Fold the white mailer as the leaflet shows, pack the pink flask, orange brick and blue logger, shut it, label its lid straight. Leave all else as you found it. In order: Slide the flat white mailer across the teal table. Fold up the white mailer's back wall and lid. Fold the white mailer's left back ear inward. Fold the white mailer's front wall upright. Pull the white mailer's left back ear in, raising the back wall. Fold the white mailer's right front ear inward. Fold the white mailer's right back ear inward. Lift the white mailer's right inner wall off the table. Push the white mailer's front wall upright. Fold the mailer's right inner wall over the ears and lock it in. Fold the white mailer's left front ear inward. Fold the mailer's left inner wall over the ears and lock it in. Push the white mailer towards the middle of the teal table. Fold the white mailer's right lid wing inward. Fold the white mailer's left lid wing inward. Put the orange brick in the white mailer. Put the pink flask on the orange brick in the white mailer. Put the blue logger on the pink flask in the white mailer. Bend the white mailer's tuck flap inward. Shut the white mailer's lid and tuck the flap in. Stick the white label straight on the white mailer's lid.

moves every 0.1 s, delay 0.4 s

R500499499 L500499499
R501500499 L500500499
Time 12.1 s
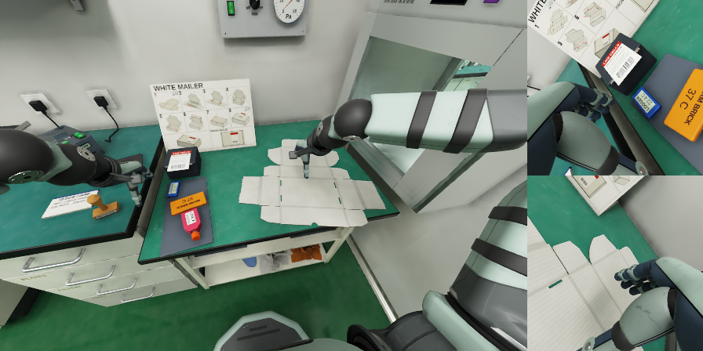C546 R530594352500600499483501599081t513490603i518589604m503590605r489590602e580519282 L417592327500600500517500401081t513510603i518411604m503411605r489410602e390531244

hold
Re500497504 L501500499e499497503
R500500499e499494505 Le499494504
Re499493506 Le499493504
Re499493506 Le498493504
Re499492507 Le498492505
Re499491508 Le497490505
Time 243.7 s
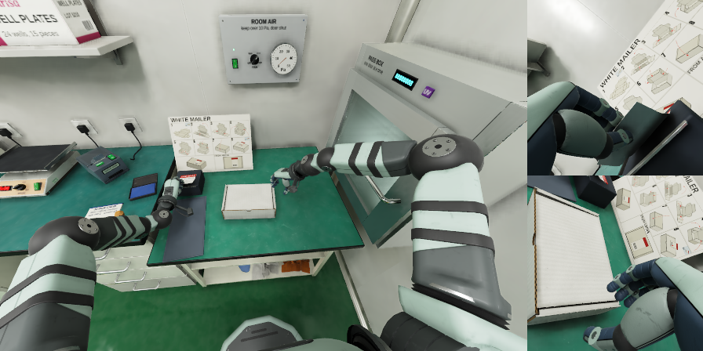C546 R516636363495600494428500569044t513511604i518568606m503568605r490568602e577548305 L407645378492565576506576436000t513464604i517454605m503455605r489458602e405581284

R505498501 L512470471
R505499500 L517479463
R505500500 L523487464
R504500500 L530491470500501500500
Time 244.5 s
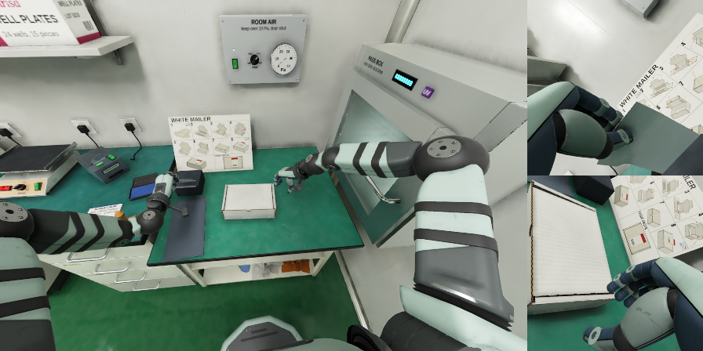C546 R520636364495600495428500569044t513511604i518568606m503568605r490568602e579549305 L417623361492565576506576436000t512464604i517454605m503455605r489458602e399558277

R505499500500501500500 L552501504498502500500
R504499500 L551500504498502501500
R504499500 L551501504497502501500
R504499500 L551500504497502500500
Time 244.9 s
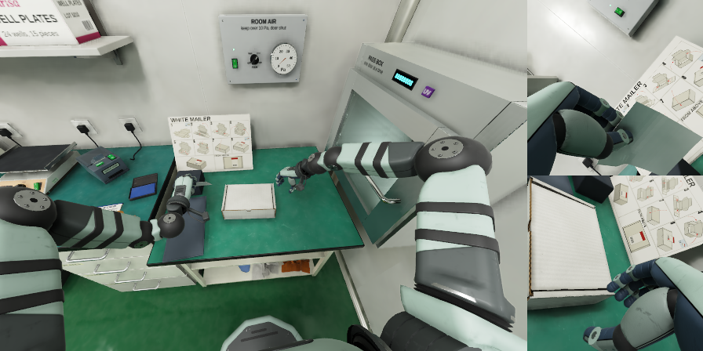C546 R522636365495600494428500569044t513511604i518568606m503568605r490568602e580549304 L436622359494567574504575434000t513464604i517454605m503455605r489458602e405556282

R504499500 L550500504498502500500t500496499i500505499m500502499
R504499500 L550501504498502500500e516533511
R504499500 L552501504498502501500e521535512
R504499500 L551500504498502501500
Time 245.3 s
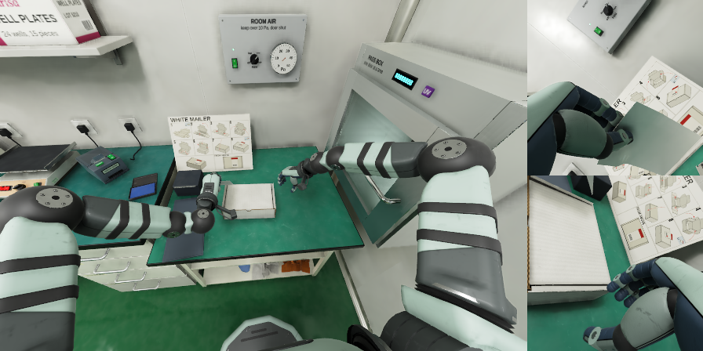C546 R524636365495600494428501570044t513511604i518568606m503568605r490568602e581549304 L459623361495569572501572431000t512464604i517454605m503455605r489458602e410560286

R504499500 L552500504498502500500
R504499500 L549500504498502500500
L530500502
R500499499 L509499500
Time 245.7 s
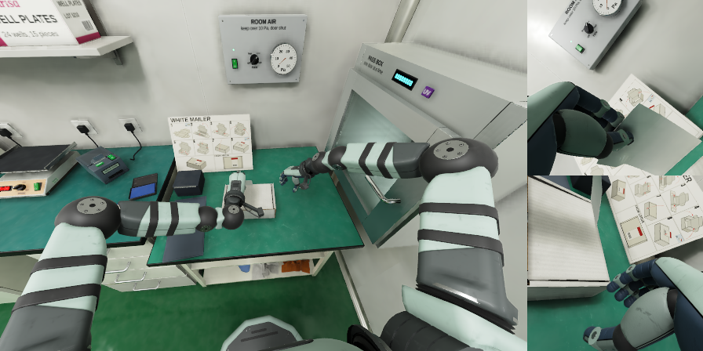C546 R525636366495600494428501570044t513511604i518568606m503568605r490568602e581549303 L481624363496572570499570428000t512465604i518455606m503455605r489458602e417574291

hold
hold
L499499498
hold
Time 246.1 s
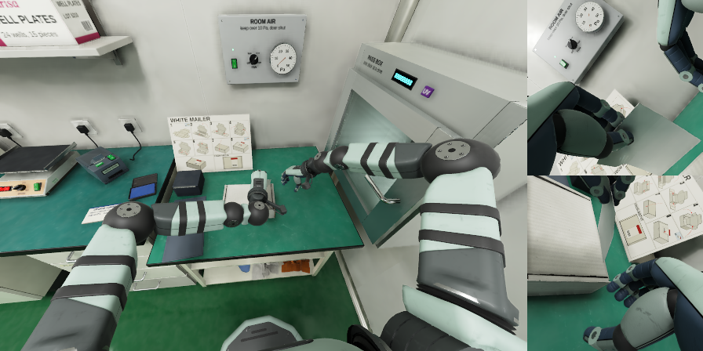C546 R527636366495600494428500570044t513511604i518568606m503568605r490568602e581549303 L497625365497573568497568427000t512465604i518455606m503455605r489458602e428583294

B503502500
B512507502
B523512503
B528515504
